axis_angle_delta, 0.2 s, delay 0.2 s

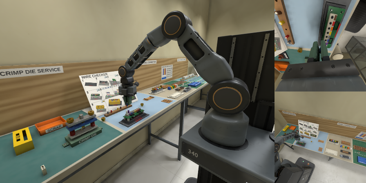R 150 -472 107, 0 0 -100, -45 89 0, 8. Base. Camera 572 111 366, -63 -74 -26, -76 65 -3

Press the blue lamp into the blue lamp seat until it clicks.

position: -0.8 1.6 -2.3; rotation: -0.66 0.75 0.00 0.5; gripper: 0.0
base: 0.0 0.0 0.0
